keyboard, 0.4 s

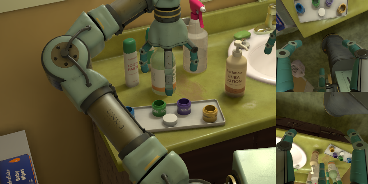R 347 597 982, 0 100 0, -100 0 -6, 142, tips 0 -82 147, 71 41 147, -71 41 147. L 39 590 944, 0 100 0, 89 0 46, 119, tips 0 68 147, 58 -34 147, -58 -34 147. Base. Camera 853, -3 56 83, 100 6 0

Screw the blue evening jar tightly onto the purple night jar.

L> a26 f37 w36 q43 x29 thumb 0 -8 0 index -12 7 0 middle 12 7 0
